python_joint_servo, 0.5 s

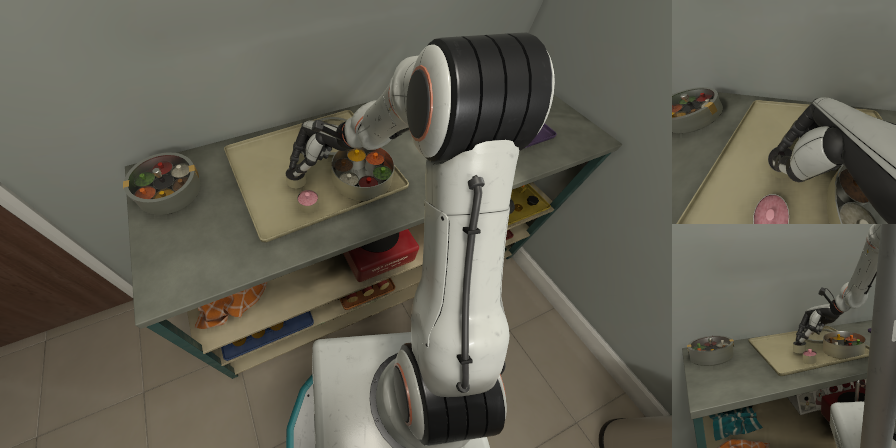R joints -3 27 110 70 40 -76, 655 215 74, -14 55 -82, 97 24 -1, 0, tips 22 51 177, 23 81 179, 9 63 91, -15 60 81, -31 59 73. Torso joints 461. Camera 13 151 716, 56 -4 -82, -8 -100 0
arm.servo_j([-0.047, 0.469, 1.912, 1.221, 0.706, -1.331])
arm.gripper.move(0.000)
arm.move_thumb(0.022, 0.051, 0.177)
arm.move_index(0.023, 0.081, 0.179)
arm.move_middle(0.009, 0.063, 0.091)
arm.move_ring(-0.015, 0.060, 0.081)
arm.move_little(-0.031, 0.059, 0.073)
torso.move(0.461)

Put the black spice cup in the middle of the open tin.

arm.servo_j([-0.046, 0.427, 1.906, 1.150, 0.719, -1.253])
arm.move_thumb(0.023, 0.065, 0.173)
arm.move_index(0.025, 0.068, 0.174)
arm.move_middle(0.009, 0.063, 0.089)
arm.move_ring(-0.015, 0.061, 0.080)
arm.move_little(-0.030, 0.059, 0.073)
